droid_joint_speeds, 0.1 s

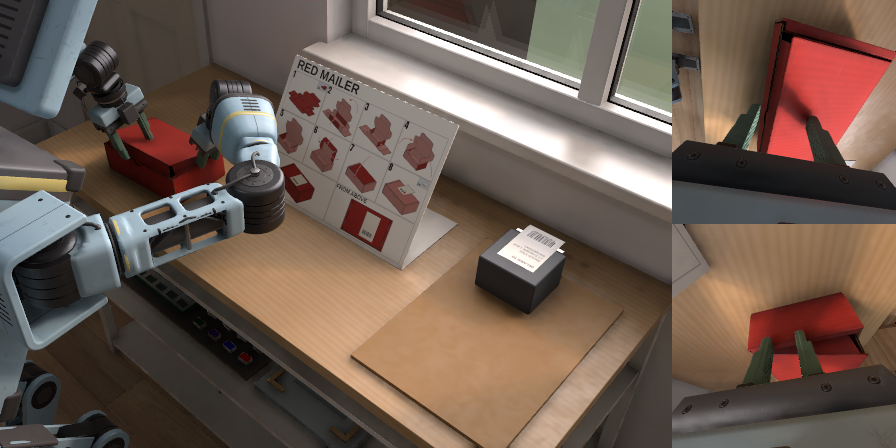R joints 122 27 -87 83 103 -69 -34, 590 -42 79, 3 46 -89, -100 4 -1, 29. L joints 131 34 -91 110 87 -82 -16, 516 101 98, 19 -11 -98, 98 -2 19, 60. Torso joints 302. Base. Camera -312 -1076 1009, 61 47 -64, 60 -80 0

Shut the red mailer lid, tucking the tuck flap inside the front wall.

[0.02, 0.00, 0.00, 0.01, 0.00, -0.01, 0.01, 0.73, -0.14, 0.01, 0.05, -0.13, 0.19, -0.04, -0.13, 0.41, -0.005, 0.000, 0.000, 0.00]
